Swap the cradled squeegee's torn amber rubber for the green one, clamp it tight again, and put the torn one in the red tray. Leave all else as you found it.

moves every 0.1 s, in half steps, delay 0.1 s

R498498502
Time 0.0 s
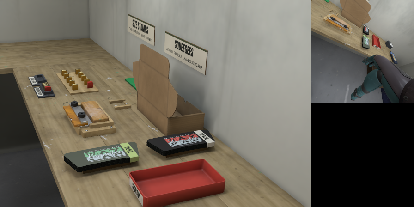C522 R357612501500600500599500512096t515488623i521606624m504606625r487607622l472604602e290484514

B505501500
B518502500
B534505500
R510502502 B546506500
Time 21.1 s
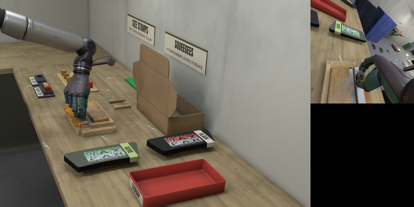C522 R444643573501600500473500404030t515524625i524569625m507569625r490542560l478540555e376559557

R497500503502586502500
R497498503502544500500
R498500502502516500500
Rr500500501l500500501
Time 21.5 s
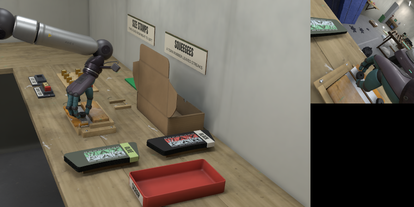C522 R443643574501600500432500427029t515524625i524569625m507569625r490541560l478540555e381565566

Rr500500502l500500502
hold
Rr500500502
Rr500500502l501500501
Rr500500502l501500501
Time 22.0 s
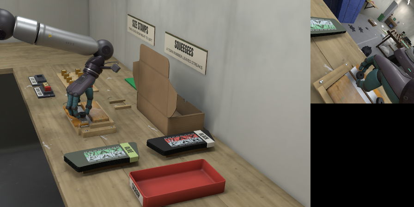C522 R443643574500600500431500428029t515524624i524569625m507569625r490541563l478540557e382566567

Rr500500502l500500501
Rl500500501
Rt500504500i500498500m499497500r500499502l500499502
R498498500500498500500t500505500i500497500m499496500l501499501e502500511
R500498500500496500500t500502500i500497500m500496500e499498514
R500498500500480500500t500500499i500496500m500496500e493484521
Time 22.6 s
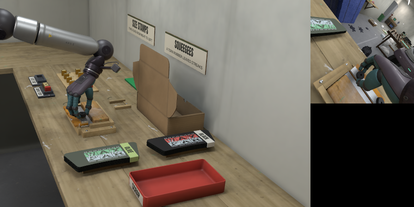C522 R443643574500600500431500427025t515526625i524566625m506566625r490540566l479539560e381566567

R498498498500462500500m500496500
R498498500500428500500i500496500m500501500
R498498498500396500500i500496500
R498498500500374500500t500502500i499500500m500498499e442418475
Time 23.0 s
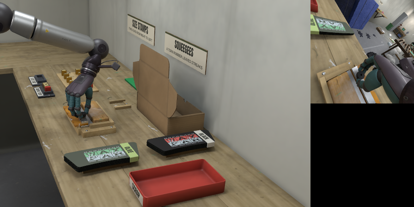C522 R444644574500600500453500412023t515526624i524564625m506564625r490540566l479539559e379561569

R498498500500362500500t500508499i499498499m500495499r500501498l500501499
R498498502500358500500t501513497i499496498m500492498r500500497l501500497e429422451
R496496501498358500500t500514497i499495499r500500497l501500497
R496496501498358500500i499495499m500493498r500500497l501500497e425440434
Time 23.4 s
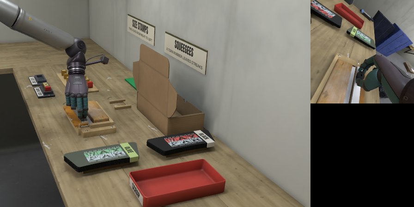C522 R444644574500600500528500404020t516528624i523562625m506563625r490540564l479539558e369547564

R496496499500358500500r500500497
R496498499500364500500r500500497l500500498
R496498499500370498500r500500497l500500498e446486412
R496498499502380498500
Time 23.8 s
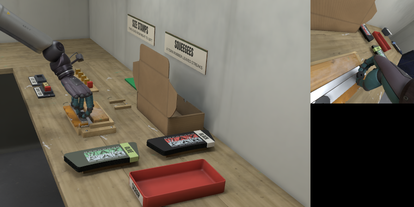C522 R444643574499600499589501454019t517528624i523562625m506563626r490540560l479539555e357539553

R497498497502392498500t498512496r500501497l500501498
R498500498502402498500e480566364
R498500498502408498500
R501498496502408498500t498512497m500492497r500501499l500501499
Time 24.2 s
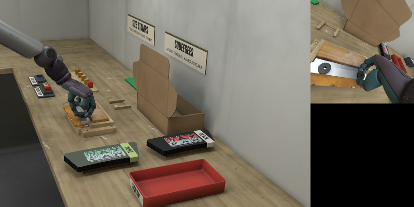C522 R443644575499600499599501514019t516528624i523562625m506563626r490541557l479540552e352542535

R501496496502406498500e499664352
R501496496504402499500
R501496494504394501500m499493497r499501499l500501499
R501496494504384501500e544666459
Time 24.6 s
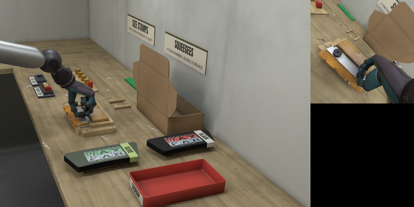C522 R443643575500600498577501564019t516528624i523561625m507563625r490542557l478541552e351565512

R499498496503374503500
R498498498503364503500e585614542
R498498498503360503500
R498498500503356503500
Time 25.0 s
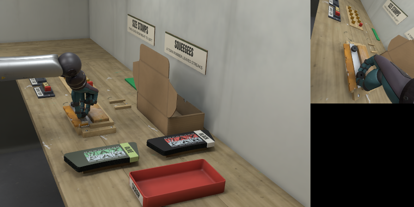C522 R444643574501600498516502599019t517528624i523562625m506563625r490542556l478542551e360589509

R498498500502356502500t496512496r500501500e608528629
R498498500502364502500
R498496502501402504500
R498496502501446504500
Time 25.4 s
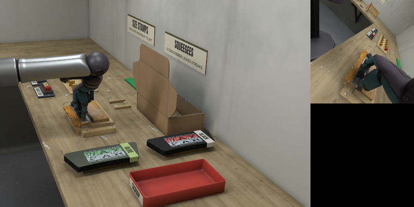C522 R444643574502600499441501581019t517529624i523563625m506563625r490543556l478542551e377595527

hold
hold
hold
hold
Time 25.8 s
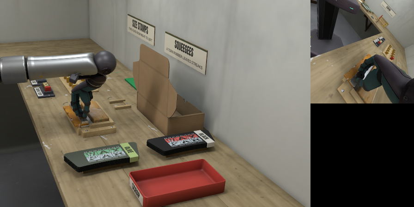C522 R444643574501600500429501570019t516529624i523563625m506563625r490543556l478542551e381595534

R498498502500504502500t498506498i500497499m500496498
R498498502500512502500t500501500i500500501m500499500
R500498500500552500500t500498500i500502500m500502500e471506448
R500498500500596500500t500497500i500504500m500504500
R498498498502628500500e412500375
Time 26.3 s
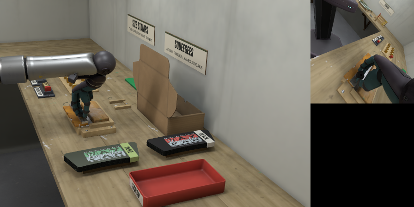C522 R444643574501600499435501576022t517527624i524564626m506564626r490543556l478542551e380595532

R496498499502642500500t500499500
R496496501504648501500
R496496501504648499500t499500500i500502500m500502500r500498504l500499501e396430417
R494498501504640499500r500499503l501498505
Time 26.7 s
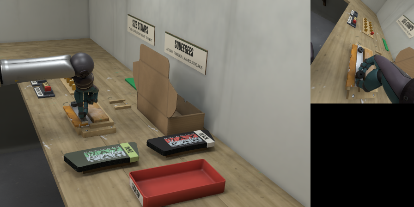C522 R444643574500600498494502600027t517525624i524567626m506568625r490543556l478542551e365592513

R494500501504630499500m500501500r500499503
R496500501504620499500r500498504l500499502e450346532
R496500501502610498500l501498503
R498500502503602497500r500498503
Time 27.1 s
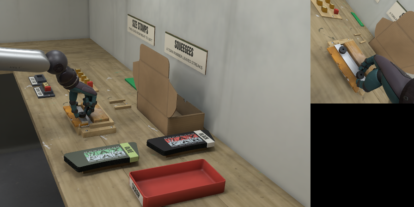C522 R444643574499600498573502568029t516525624i524569626m506569625r490541561l478540555e352572509

R498498502501598496500r500500502e497340647
R498494500502596498500r500500502l500500501
R498492500502596498500l500501501
R500492498500602498500r500501501
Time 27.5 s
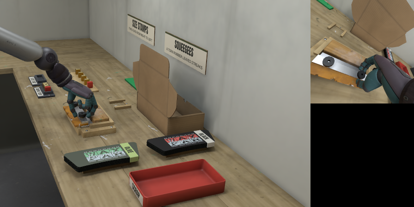C522 R443644574499600499598501518029t516525624i524569626m506569625r490539564l479538558e351546530

R502492500498618498500r500501501l500501501e531466626
R502494498498634498500l500500501e545496607
R502494500498644498500
R498498500498648498500e574542582
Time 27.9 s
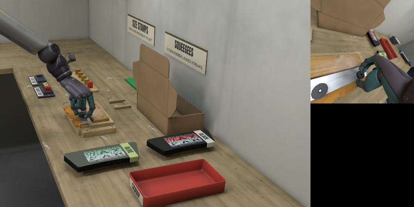C522 R444643574499600501590501456029t516525624i524569626m506569625r490540566l478539559e355537551

R496498501498650500500t499500501
R495500503498650502500e584576562
R495502505500650502500
R493504505500650502500
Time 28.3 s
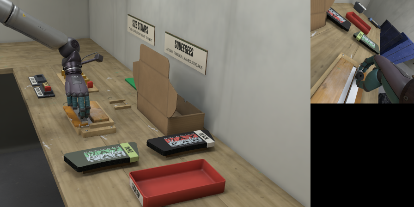C522 R444643573501600500526500404030t515524625i524569626m506569625r490540566l478539559e367545564

R493504503502650502500e575604531
R493502505501630504500
R493502503503586505500
hold
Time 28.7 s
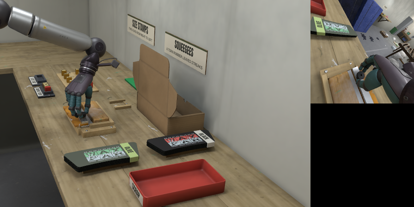C522 R444643574502600499446500416029t515525625i524569626m506569625r490540566l478539559e378560570

R496500501502516502500
hold
hold
R498500500
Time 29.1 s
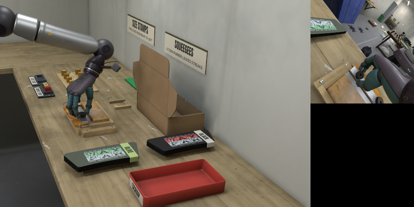C522 R444643574500600500431500428029t515525625i524569626m506569625r490540566l478539559e381564571

hold
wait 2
R498500498500498498500t500506500i500496500m500496500
R499500496500492498500t500507500i500494500m500495500
R499500496500476498500t500507500i500494500m500495500
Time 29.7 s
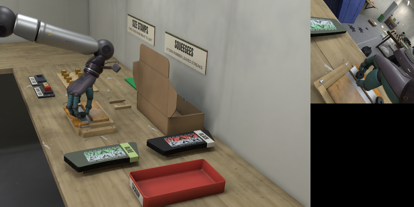C522 R444643574500600500431500427025t515527625i524567626m506567626r490540566l478539559e381564571

R498500498500456500500t500501499i500494500m500495500
R497500497500422500500t501507498i500497499m500498499e469450491
R498500498500392500500t501513496i499496498m500497498r500500499l501501499
R498498498498370500500t501519495i499494498m500495498r500500497l501501497e439418470
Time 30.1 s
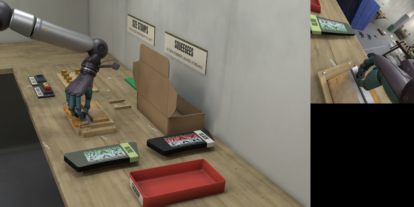C522 R444643574500600500456501410021t515527625i524563626m506564625r490540566l478539559e378559570

R498498498498360500500t501519495i499493498m500494498
R498498498498358500500r500500497l501500497
R498498498500358500500r500500497e425430442
R498498498500358500500l500500498
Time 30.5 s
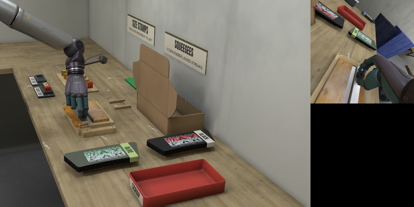C522 R444643574500600500533500405020t515528625i524563625m506563625r490540562l479540556e368546565

R498498498500358498500r500500497l500500498e429456424
R497498497500364498500
R496498499500372498500r500501497l500501498e449492410
R498498500500384498500e464518389
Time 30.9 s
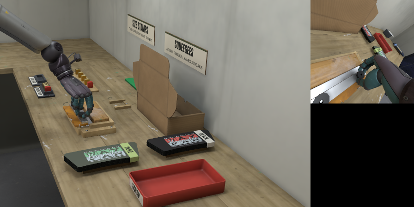C522 R443643574499600500590501457020t515529625i524564626m506563625r490540559l479540553e356538553

R498498500500394498500
R500500498502404498500t501516495i498491497m500493497r500501499l500501499e483578350
R500498498502406498500
R500498498502408498500
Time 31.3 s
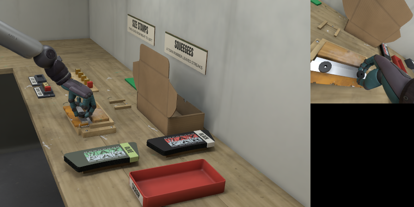C522 R443643574499600499599501517020t515530625i524564625m506564625r490541557l478541552e351542534

R500496498502406498500i499492498r499501499e500668356
R500496498504400499500
R500496498504392501500
R500496498504382501500
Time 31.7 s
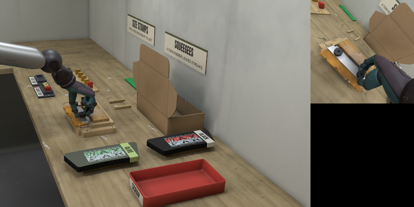C522 R443643574500600498575501566020t515529625i524564625m506564625r490542556l478542551e351567511

R500498500504372501500e569636512
R498498500504362501500
R498498502503358503500
R498498502502356502500e606548610
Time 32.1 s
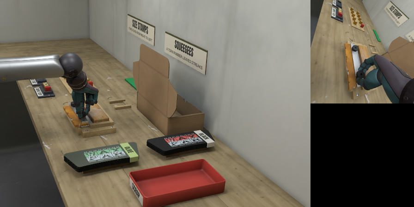C522 R444643574501600499512501599020t516530625i524565626m506564625r490542556l478542551e361590509

R498498502502356502500
R496496501501370504500
R496496501501412504500
R496496501501454504500
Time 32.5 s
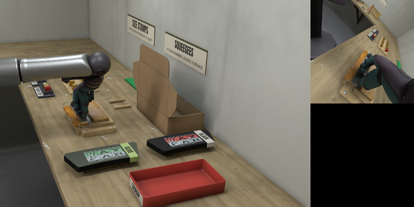C522 R444643574502600500439501579019t516530625i524565626m506564625r490542556l478542551e377595528

hold
hold
hold
R496498499500502500500t499514496m500495498r500501499
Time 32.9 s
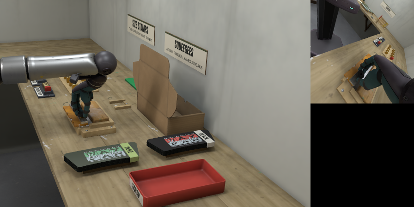C522 R444643574500600500429500570020t516530625i524565626m506564625r490542556l478542551e381595534

R496498499498512500500t500507498i499496499m500498499
R496498499498550500500t500499500i500501500m500501500r500499500e471504448
R498498500500594500500t500498500i500503500m500502500r500499500
R498498500502628500500t501496500i500505500m500504500e413498378
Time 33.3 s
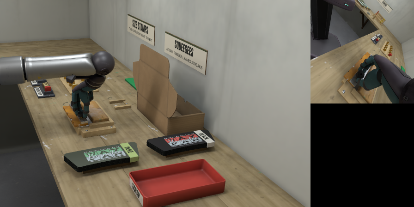C522 R444643574501600499440501580023t515528625i524565626m506565625r490542556l478542551e380595532

R498496500502642498500
R498496502502648498500m500502500e393462392
R496496501502646498500t500499500r500499502l500499501
R496498501505640497500t499500500r500499506l501498505
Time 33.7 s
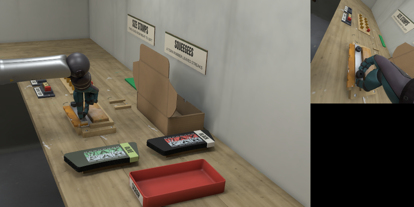C522 R444643573500600498516502599030t516525625i524570626m506569625r490542556l478541551e365592512

R496498501505630497500i500499500r500499505l500499504e427370487
R496500501505618497500
R497500503503606497500r500500502l500500502
R497500503502598498500r500500502e487330612
